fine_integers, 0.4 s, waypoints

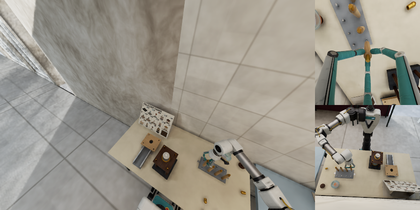R 512 -187 184, 0 0 -100, -67 75 0, 17, tips 0 -14 198, 13 7 199, -13 8 199. Base. Camera 60 32 1149, 61 36 -71, 50 -87 -1
51186,-18671,18442,-11185,29350,19,1653,0,-1392,19850,1272,733,19873,-1308,811,19905,0,0,0

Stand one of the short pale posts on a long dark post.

41785,-9831,27500,-11205,29386,17,187,0,-302,19564,-128,-67,19373,88,-102,19402,-1,-14,0
